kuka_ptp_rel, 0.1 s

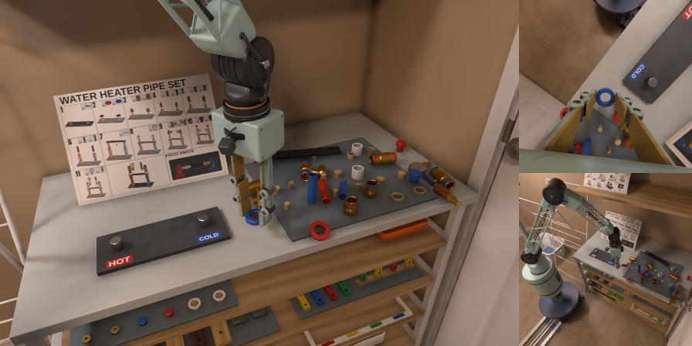R joints 16 34 109 -1 37 0, 726 -205 89, 1 -1 -100, 27 96 -1, 46. Torso joints 11. Base. Camera 137 -496 623, 75 35 -55, 40 -92 -4

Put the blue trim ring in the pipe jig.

PTP_REL {A1 -1.74, A2 -0.89, A3 0.82, A4 -0.02, A5 0.07, A6 1.76}
GRIP(35.8)
